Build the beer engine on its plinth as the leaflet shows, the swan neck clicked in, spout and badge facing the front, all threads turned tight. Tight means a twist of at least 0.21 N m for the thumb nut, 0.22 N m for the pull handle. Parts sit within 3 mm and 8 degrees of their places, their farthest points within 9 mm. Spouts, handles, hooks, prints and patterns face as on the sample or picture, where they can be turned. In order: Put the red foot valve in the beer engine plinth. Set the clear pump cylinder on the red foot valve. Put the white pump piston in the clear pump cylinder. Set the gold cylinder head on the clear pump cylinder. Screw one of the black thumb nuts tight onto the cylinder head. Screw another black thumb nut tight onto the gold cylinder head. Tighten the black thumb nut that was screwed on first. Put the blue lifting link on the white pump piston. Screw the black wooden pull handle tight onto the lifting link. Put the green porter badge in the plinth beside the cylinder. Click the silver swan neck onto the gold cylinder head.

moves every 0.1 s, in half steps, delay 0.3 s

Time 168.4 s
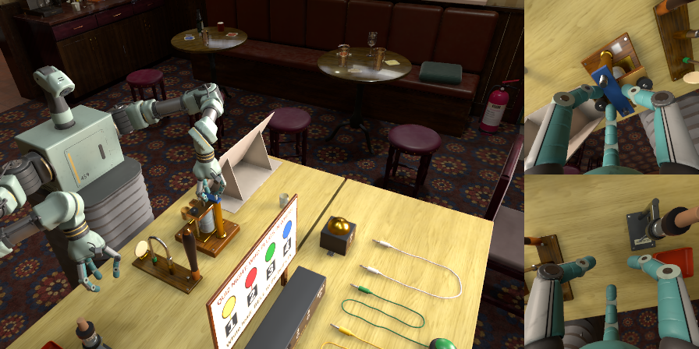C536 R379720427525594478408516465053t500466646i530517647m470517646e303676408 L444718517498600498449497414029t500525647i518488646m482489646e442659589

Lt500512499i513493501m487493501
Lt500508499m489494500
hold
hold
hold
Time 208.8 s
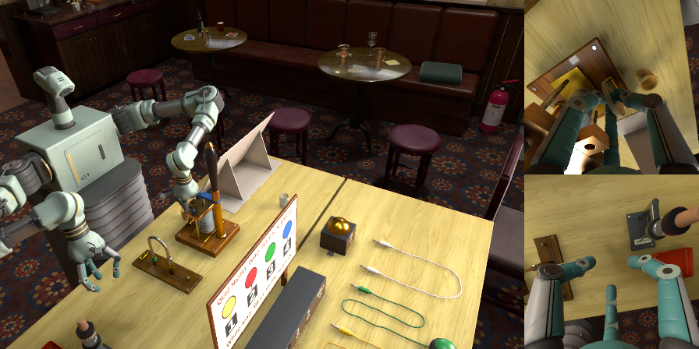C536 R379720427525594478408516466053t500466646i530517647m470517646e303676408 L421747528499600505414496551003t500512646i504495645m493495644e442662588

hold
hold
hold
L499500502
L499502502
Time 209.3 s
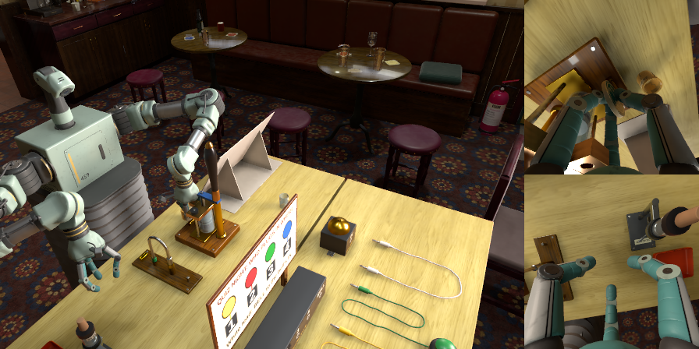C536 R379720427525594478408516465053t500466646i530517647m470517646e303676408 L421751528499600505414497551003t500512646i504495645m493495644e443664587

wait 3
Lt500493497i495506496m505504497
Lt500498499i498502499m502501499
Lt500501500i501500500m499500500
Lt500502500i502499500m498499500
Lt500503500i503498500m497498500
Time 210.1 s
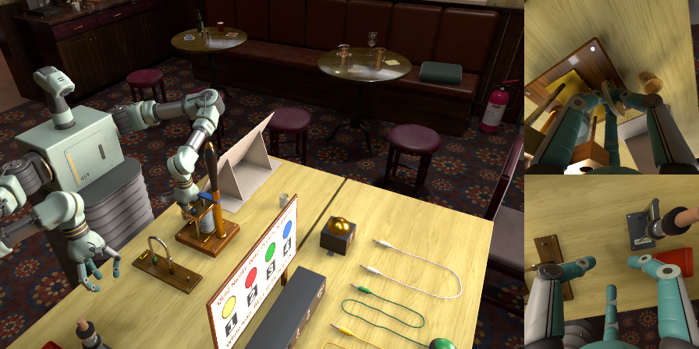C536 R379720427525594478408516465053t500466646i530517647m470517646e303676408 L421751528499600505414497551003t500512646i504495645m493495644e443665587

Lt500504500i504498500m496498500
Lt500511500i514493501m489494501
Lt500509500i514494501
hold
Lm496498501
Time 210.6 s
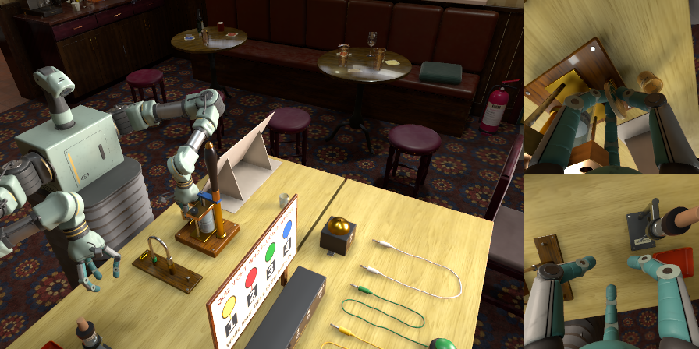C536 R379720427525594478408516466053t500466646i530517647m470517646e303676408 L421751528499600505414497551012t500517647i508492646m488492645e443665587

Li502500500
hold
L499496502
L499484502
L499468502
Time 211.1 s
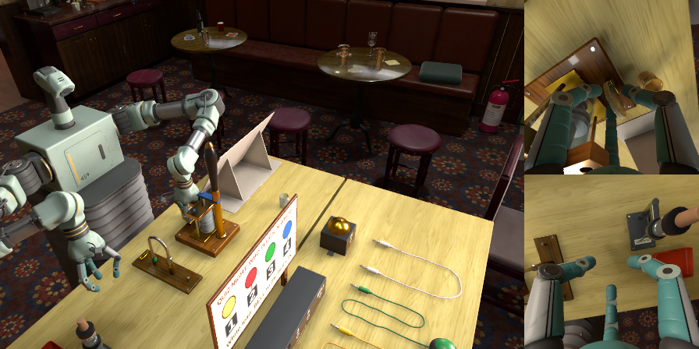C536 R379720427525594478408516465053t500466646i530517647m470517646e303676408 L421751528499600505414497551033t500525647i521487647m479487646e443665587

L498448504
L498434504
L494424508
L491418511
L489406504498502499500
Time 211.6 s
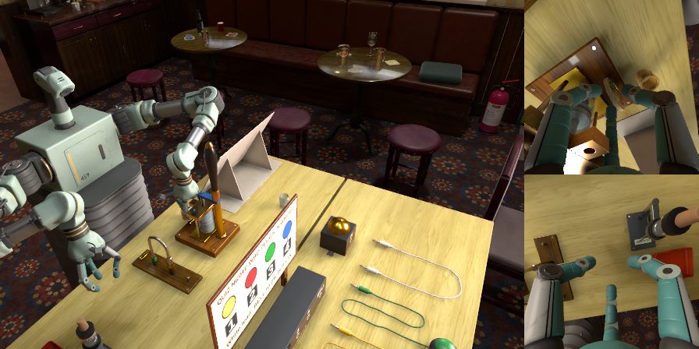C536 R379720427525594478408516465053t500466646i530517647m470517646e303676408 L421746528499600504414497551033t500525647i521488646m479487646e442662587

L491394487493502497500
L491388452481504489500
L490394416469506481500
L488414382463508479500
L487436360461510480500
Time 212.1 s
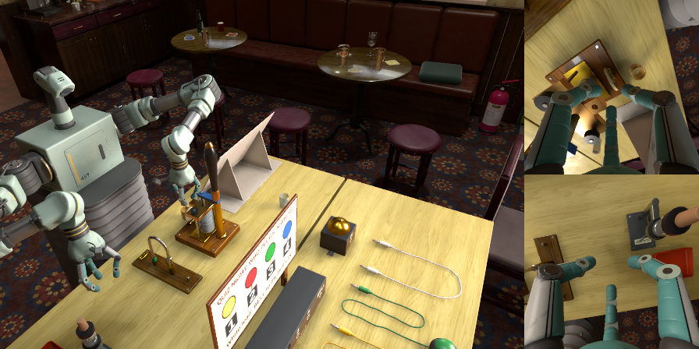C536 R379720427525594478408516465053t500466646i530517647m470517646e303676408 L420729528500600502415499552033t500525647i521488646m479487646e439652591

L486468347466512487500
L487496340471512496500
L489528346477514503500
L489554359479512508500
L491580388483510508500
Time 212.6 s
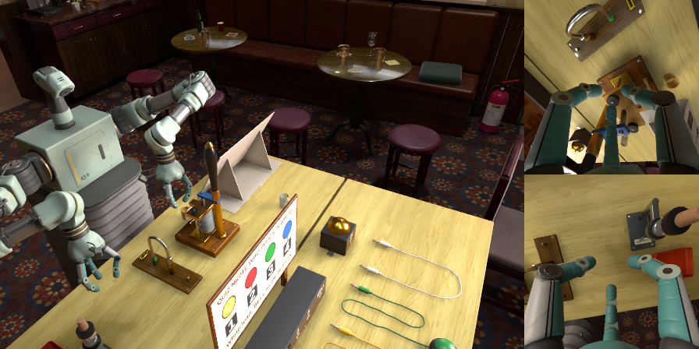C536 R379720427525594478408516466053t500466646i530517647m470517646e303676408 L418715503511597479419521555033t500525647i521488646m479487646e436645582

L494596421486508507500
L492596450
L488584473
L483566484
L483550490
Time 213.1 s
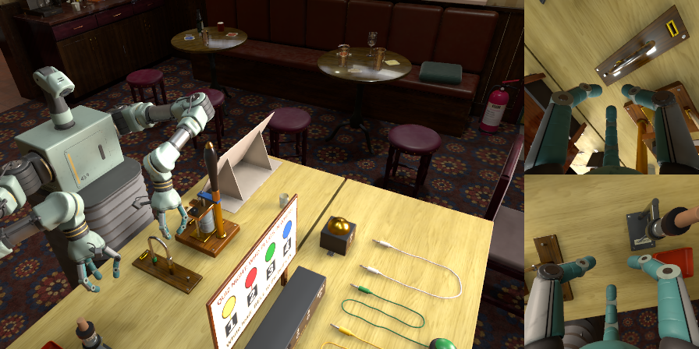C536 R379720427525594478408516466053t500466646i530517647m470517646e303676408 L416728478505595468422524558033t500525647i521488646m479487646e436657563

L487532494
hold
hold
L498500504
hold
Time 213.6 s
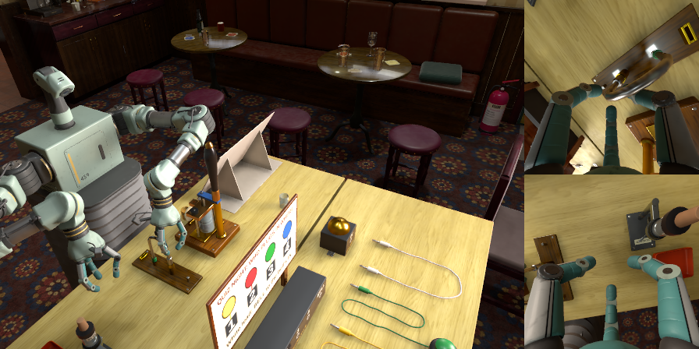C536 R379720427525594478408516465053t500466646i530517647m470517646e303676408 L413740474504594466422524558033t500525647i521488646m479487646e436666558

hold
L496510500t500494500i496502500m503503500
L493520497
L489530495t500494500i496502500m504502500
L489532495498500499500t500494500i496503500m504502500
L490524498t500495500i496503500m504502500
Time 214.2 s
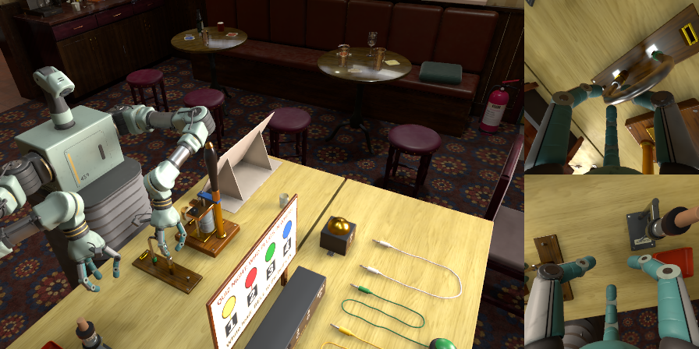C536 R379720427525594478408516465053t500466646i530517647m470517646e303676408 L413741474504594466422524558029t500522647i520488647m480488646e436667557

Lt500494500i496503500m504502500
Lt500494500i495502500m504502500
Lt500499500i495502500m504502500
Li495503500m504503500
Li500501499m504503500
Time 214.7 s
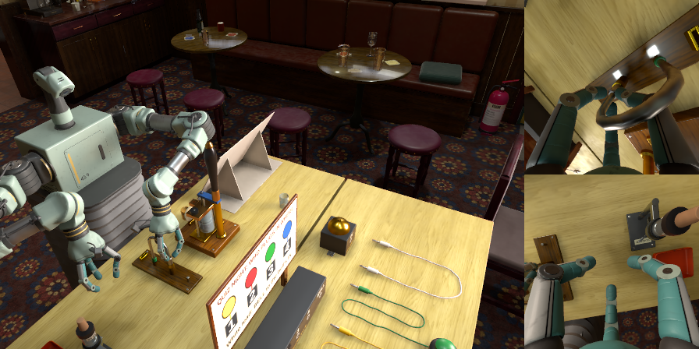C536 R379720427525594478408516466053t500466646i530517647m470517646e303676408 L411746473504594466422525558015t500513647i514492647m486492646e436671555

Lm504503500
Lt500497499i496502498m502501499
Lt500494497i491504496m505502496
Lt500495498i492504497m503502497
Lm504502498
